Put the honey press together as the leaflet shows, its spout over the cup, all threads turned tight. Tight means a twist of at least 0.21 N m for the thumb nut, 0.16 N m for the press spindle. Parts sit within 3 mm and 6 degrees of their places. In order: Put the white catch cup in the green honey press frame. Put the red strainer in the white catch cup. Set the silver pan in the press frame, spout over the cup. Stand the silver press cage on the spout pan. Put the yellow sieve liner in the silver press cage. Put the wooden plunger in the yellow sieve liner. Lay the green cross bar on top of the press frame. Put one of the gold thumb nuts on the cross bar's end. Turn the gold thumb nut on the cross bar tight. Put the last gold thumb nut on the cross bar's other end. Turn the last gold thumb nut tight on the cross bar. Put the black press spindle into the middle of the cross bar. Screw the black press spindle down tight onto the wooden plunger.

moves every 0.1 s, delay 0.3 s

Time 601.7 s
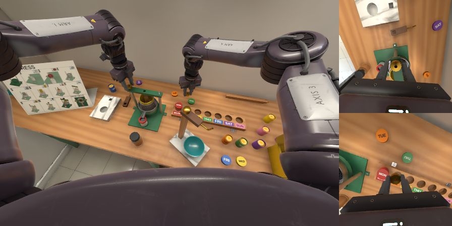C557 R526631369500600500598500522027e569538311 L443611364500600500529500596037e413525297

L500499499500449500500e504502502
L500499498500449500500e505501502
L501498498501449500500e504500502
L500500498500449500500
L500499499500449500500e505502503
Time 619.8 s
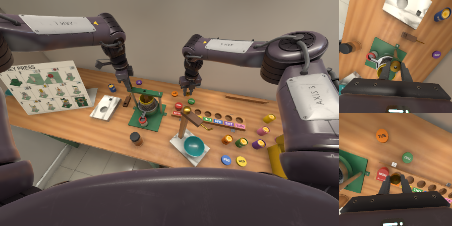C557 R526631369500600500598500522027e569538311 L443612364500600500504500600027e415520296

L501500497500552501500e505503503
L501500497500552500500
L501500496499551500500e504503503
L501500496499551500500e502507504
L500500496499551500500e505504504
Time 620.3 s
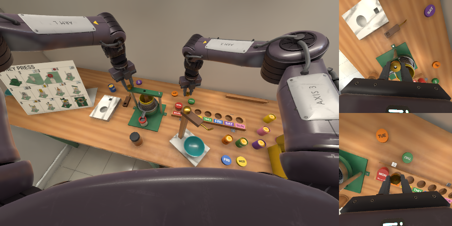C557 R526630368500600500598500522027e569537311 L443612365500600501585500552027e415519296

L500500496499551501500e506503504
L500500496499551501500e505503503
L500500496499551501500e505503503
L499500496499551501500e505505504
L499500497499551501500e506504504
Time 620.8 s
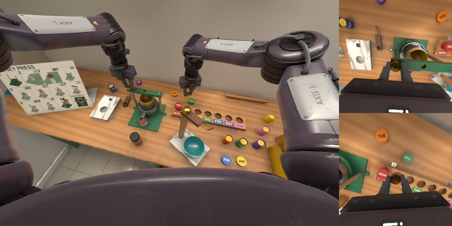C557 R526631368500600500598500522027e569537311 L443612365500600501591500458027e415520296

L499500497500551501500
L499500497500551500500e505503504
L499500497500551501500
L499500497500551501500
L499500498500551501500
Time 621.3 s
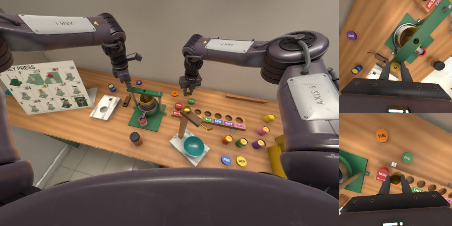C557 R526631369500600500598500522027e569537311 L443612364500600501516501401027e415520296

L499500498500539501500
L499500498500518501500
hold
hold
L499500498500500500510
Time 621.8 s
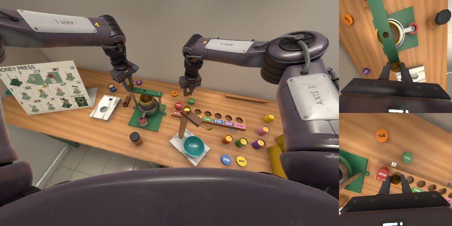C557 R526631369500600500598500522027e569538311 L443612364500600501437501422027e417516296

hold
hold
hold
L500499499500496500500
L501499499500478500500
L501499498500459500500
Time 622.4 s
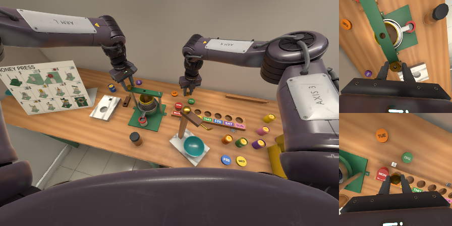C557 R526631369500600500598500522027e569538311 L443613364500600500436500423037e417516296

L500499498500451500500
L500499499500449500500
L500500498500449500500
L500499498500449500500
L500499498501448500500
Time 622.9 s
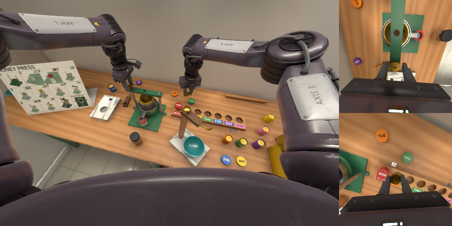C557 R526631369500600500598500522027e569538311 L443612364500600500492500400037e415521297

L501500498501449500500e501509504
L500499499500449500500
L500499499500449500500e505503503
L501499498500449500500e505500502
L501499498500449500500e506499502
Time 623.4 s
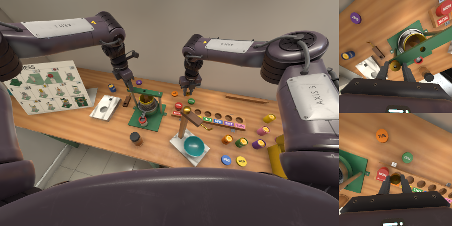C557 R526631369500600500598500522027e569537311 L443613364500600500579500438037e413526298

L501499498501448500500e505501503
L500499498501449500500e504502503
L500500498500449500500e504504503
L500499499500449500500e505503503
L500499499500449500500e506501503
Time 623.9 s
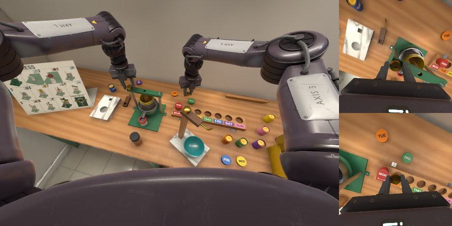C557 R526631369500600500598500522027e569537311 L443612364500600500595500532037e412525297

L500499498500449500500e504501502
L501499498501448500500e504501502
L501499498501448500500
L500499498500449500500e505502503
L499500498500449500500
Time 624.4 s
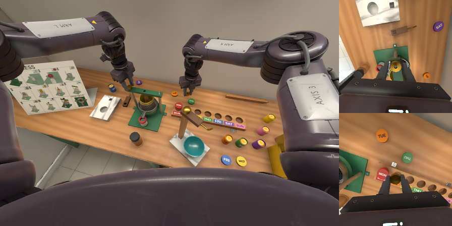C557 R526631369500600500598500522027e569538311 L443613364500600500527500596037e413525297

L500499499500449500500e506501503
L500500498500452500500
L501499498500471500500
L500500498500490500500
hold
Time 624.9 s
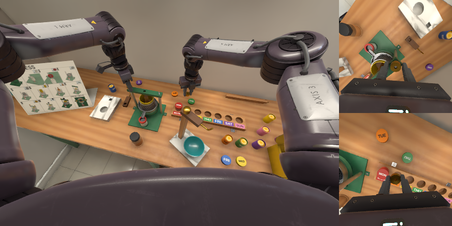C557 R526631369500600500598500522027e569538311 L443613364499600500435500576037e413526298

L500499498500500500463
hold
hold
hold
hold
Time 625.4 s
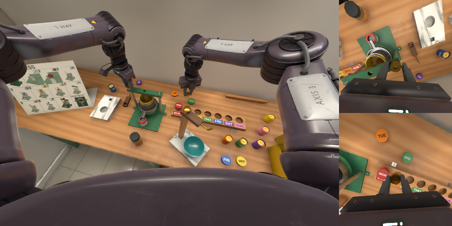C557 R526631369500600500598500522027e569538311 L443613364499600500423500564037e412527298

hold
L501499498500504500500
L501499498500521500500e507495501
L501499498500540500500
L501499498500548500500
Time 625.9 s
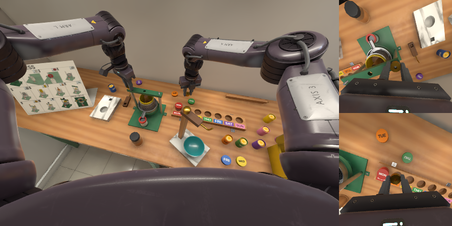C557 R526631369500600500598500522027e569538311 L443613364499600500424500565027e412527298

L501499498500550500500
L501499498500550500500e511490501
L501499498500550500500e509495502
L501499497500550500500
L501499497500550500500e505502503
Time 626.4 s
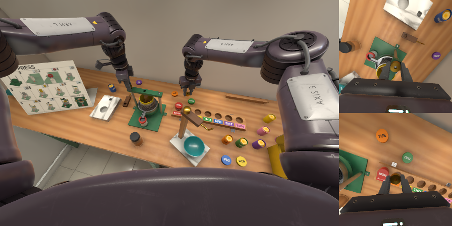C557 R526631369500600500598500522027e569537311 L443612364500600500501500600027e415521297

L501499497500550500500e504505504
L501499497500550500500
L501500496500549501500e505503504
L501500496500549501500e503507505
L501500496499550500500e504505504
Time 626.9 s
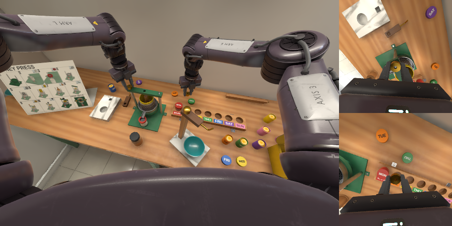C557 R526630368500600500598500522027e569537311 L443612364500600501582500557027e415519296

L500500496499550500500e505504504
L500500496499550501500e506503504
L500500496499550501500e506503504
L500500496499549501500e506504504
L499500496499549501500e506502503
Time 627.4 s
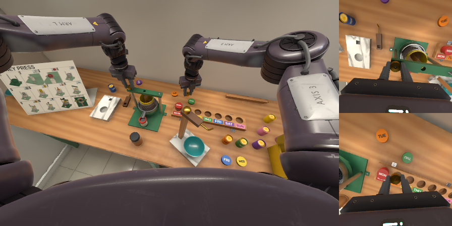C557 R526631368500600500598500522027e569537311 L443613365500600501594500465027e415520296

L499500496499550501500e505503503
L499500497500551501500e505502503
L501500498500551500500e506502503
L502499498499547500500
L502499497500530500500
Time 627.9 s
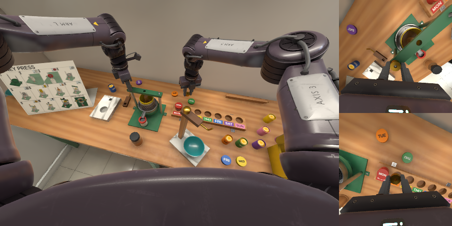C557 R526631369500600500598500522027e569537311 L443613364500600501527501404030e415520296

hold
hold
hold
L501499497500501500511
hold
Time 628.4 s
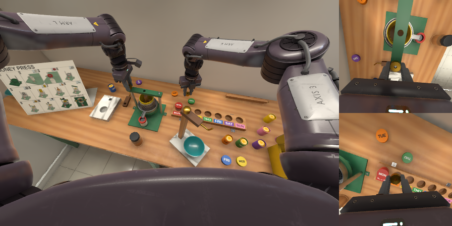C557 R526630368500600500598500522027e569537311 L443612364500600501482501402028e416518296

hold
hold
hold
L500499499
hold
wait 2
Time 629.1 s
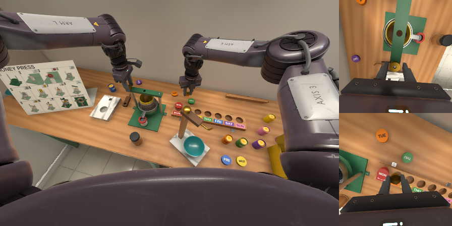C557 R526630369500600500598500522027e569537311 L443612364500600501481501402039e416518296

hold
L500491497500498500500
R500498498 L499483495500495500530
R500492498500497500500 L497482486500484500500
R498485497500493500500 L495485477500472500500
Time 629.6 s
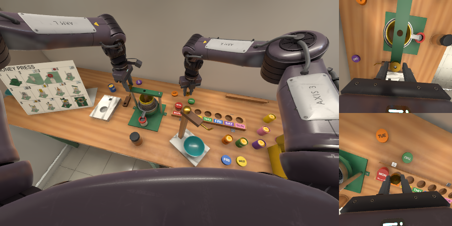C557 R526630369500600500598500522027e569537311 L443612364500600500482500402039e416518296

R491478495500486500500 L494489471500464500500
R481473492500478500500 L495494468500461500500
R469473488500470500500 L498501468499460500500
R461477485500465500500 L501507469499459500500
R458479484500464500500 L504513470500459500500e488504493
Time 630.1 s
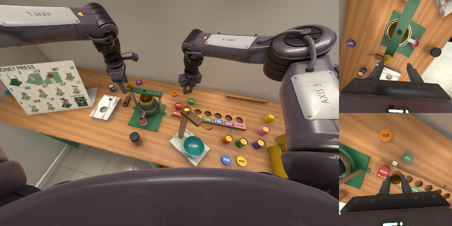C557 R523623368500600500593500538027e567532310 L441604354500600501528501404069e404516289

R457479484500463500500 L507517470500459500500e490504494
R458478484500463500500 L509518469500459500500e490510497
R459479484500464500500 L509519469500459500500
R463482486500467500500 L509518470500459500500
R470488488500472500500 L509518470500459500500
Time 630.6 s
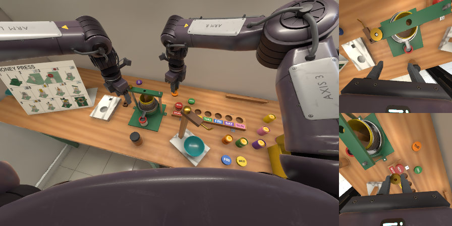C557 R501611360500600500548500588027e552522309 L443611338500600500587500451069e395521284

R483498492500481501500 L510519470500459500500
R495506496500489501500 L510519470500460500500e495513500
R501506499 L510518470500460500500e496511500
R502502499500499500500 L510518470500459500500
L509517471500461500500
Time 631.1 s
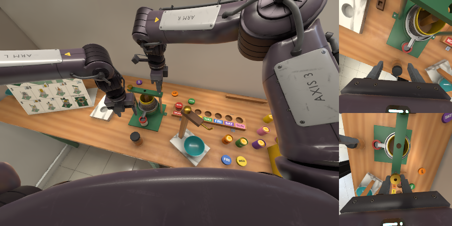C557 R485605355500600500499500600027e542519306 L448622322500600500596500527069e391529283

L507516474500465500500
L505511481500474500500
L504506488500484500500
L503503494500493500500
L502501497500498500500
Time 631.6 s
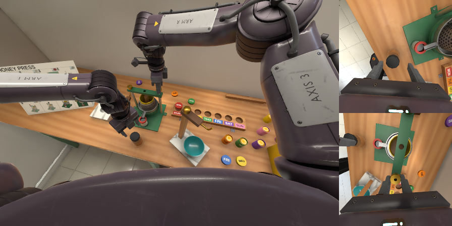C557 R485607355500600500497500600027e541519306 L452632307500600500556500583069e389536283

hold
hold
hold
hold
L502499500
hold
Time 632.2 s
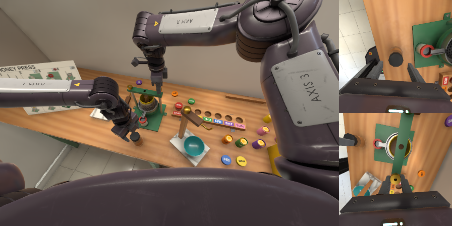C557 R485607355500600500497500600027e541519306 L453633305500600500547500588069e388537283

hold
L501499499
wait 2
R501501499
R501502499
R502504499
R502505499
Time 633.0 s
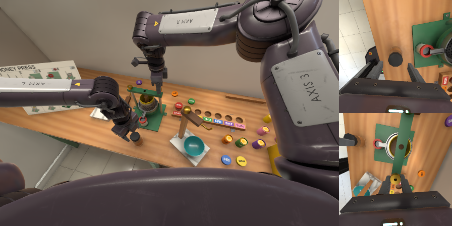C557 R485607355500600500497500600027e541519306 L453633305500600500547500588069e389537284

R502506499
R501506499
R501505498
R501504498
hold
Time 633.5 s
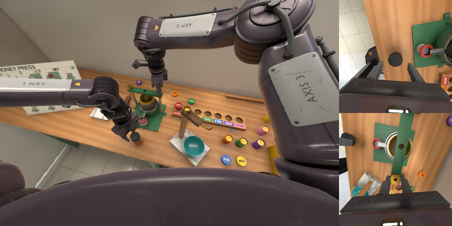C557 R485610355500600500497500600027e541521307 L453633305500600500547500588069e389537284

hold
R501499498
R501498498500504500500
R500498498500522500500
R500498498500542501500
R501498498500551501500e499506502
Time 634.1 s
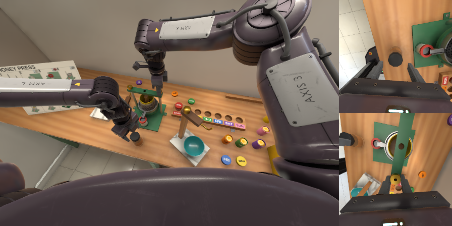C557 R485611355500600500498500600027e541522307 L453633305500600500547500588069e389537283

R501498498500552501500e497501500
R501498498500552500500e497502500
R501498498500552500500e497503500
R500498498500553501500e497501500 Le503497502
R500498498500553500500e497500499
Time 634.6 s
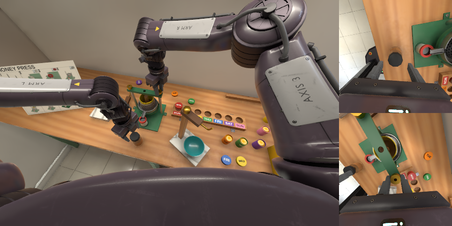C557 R485611355500600500572500570027e542524308 L453633305500600500547500588069e388537283

R501498498500552500500e497502500
R501498498500552500500e498503500
R501498498501552500500e497502500
R501498498501552500500e497500499
R501498498500552500500e497502500
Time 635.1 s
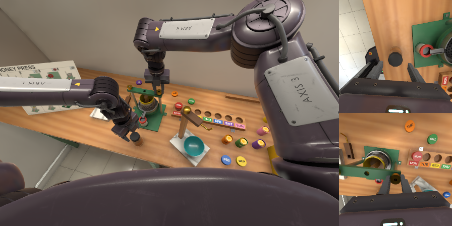C557 R485611355500600500597500477027e541524308 L453633305500600500547500588069e389536283

R501498498500552500500e497502500
R501498498500553501500e497501500
R501498498500553500500e497501499
R501498498500552500500e497502500
R501498498500552500500e497502500
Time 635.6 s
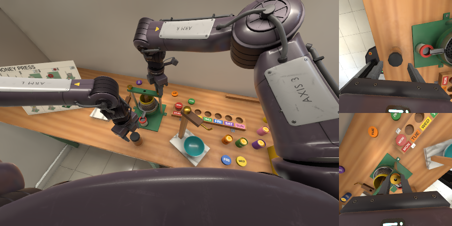C557 R485611355500600500534500406027e542524308 L453633305500600500547500588069e389536283

R501498498500552500500e497501499
R501498498501552500500e497500499
R501498498500552500500e497502500
R501498498500552500500
R501498498501553500500e499505501
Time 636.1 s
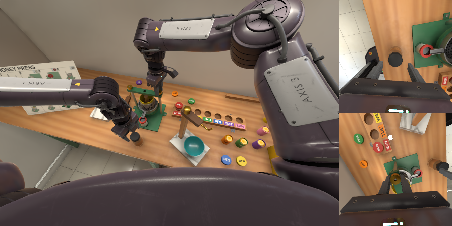C557 R485611355500600500439500421027e541523308 L453633305500600500547500588069e389536283

R501498498500549501500
R501498497500530501500
hold
R501498497500501500500
hold
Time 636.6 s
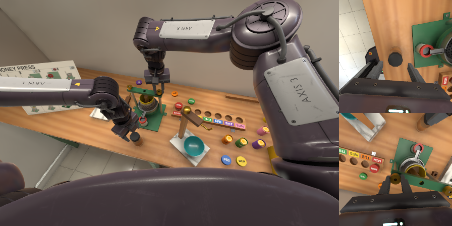C557 R485611355500600500400500502027e542526309 L453633305500600500547500588069e389536283

hold
R501499497500500500510
hold
hold
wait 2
R502499499
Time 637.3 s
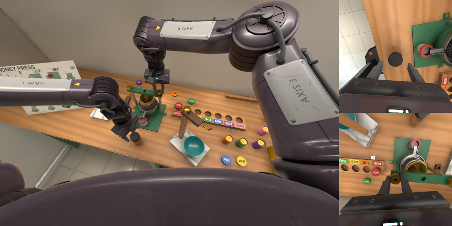C557 R485611355500600500400500506027e542526309 L453633305500600500547500588069e389536283

R502500500500496500500
R502500499500478500500e495495497
R501499499500459500500
R501499498500450500500
R501499498500449500500e494490495
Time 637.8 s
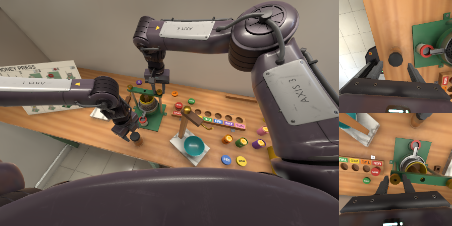C557 R485611355500600500400500491037e542525308 L453633305500600500547500588069e389536284

R502499498500449500500
R502499499500449500500e493488493
R502500499500449500500
R501499499500449500500e496497497
R501499498500449500500e498501500
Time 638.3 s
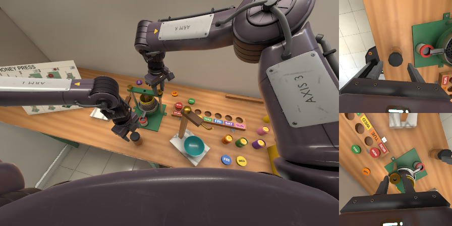C557 R485611355500600500451500413037e540518305 L453633305500600500547500588069e389536284

R502499499500449500500e498503501
R502499499500449500500e498503501
R501499498500449500500e498502500
R501500498500449500500e498503501
R501500498500449500500e497502500
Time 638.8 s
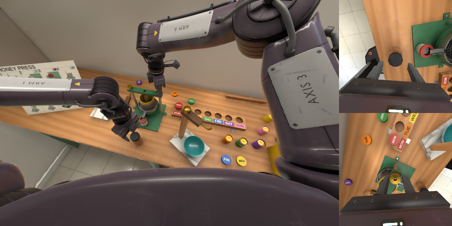C557 R485611355500600500545500411037e539517305 L453633305500600500547500588069e389536284

R501499499500448500500e497501499
R501499499500448500500e497502500
R501499499500449500500e498503501
R501499498500449500500e498503501
R502499499500449500500e499504501
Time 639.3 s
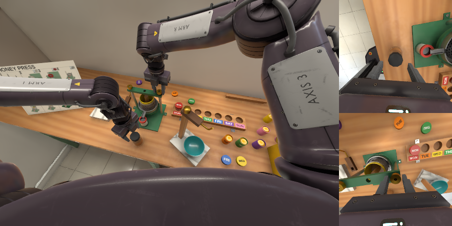C557 R485611355500600500599500488037e539516304 L453633305500600500547500588069e389536284

R502499499500449500500
R501500498500449500500e497502500
R501499498500449500500e499505502
R502499499500449500500e498503501
R501499499500449500500e497501500
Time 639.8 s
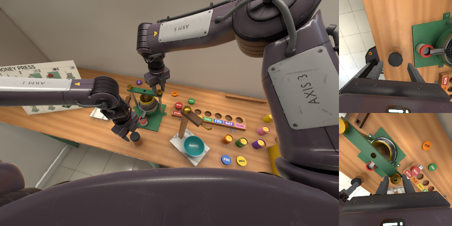C557 R485611355501600500565499576037e539516304 L453633305500600500547500588069e389536284

R501500498500449500500e497503501
R501500499500449500500e497502500
R502499499500449500500e496500499
R501498499500452500500
R501499498500470500500
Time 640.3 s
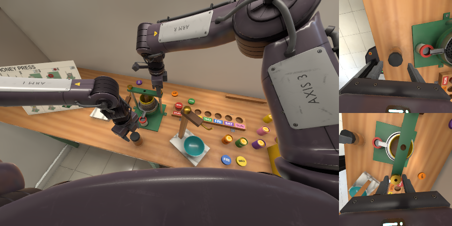C557 R485612355500600500473500596037e539516304 L453633305500600500547500588069e389536284

hold
hold
R502500499500500500463
hold
hold
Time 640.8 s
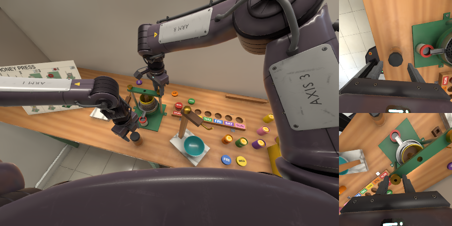C557 R485611355500600501433500574037e538514303 L453633305500600500547500588069e389536284

hold
hold
hold
hold
hold
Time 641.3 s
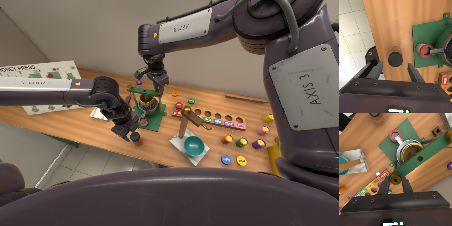C557 R485611355500600500433500574028e538514303 L453633305500600500547500588069e389536284

R501499499500504500500
R501499499500523501500
R501499499500542501500
R501499498500550500500
R501499498500552500500
R502499498500552501500
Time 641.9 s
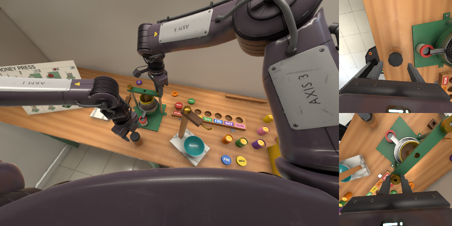C557 R485611355500600500461500592027e539517305 L453633305500600500547500588069e389536284

R502499498500552501500
R502499498500552500500
R502499497500552500500e498507502
R501499497500552500500e498501499
R501499497500552500500e496502500
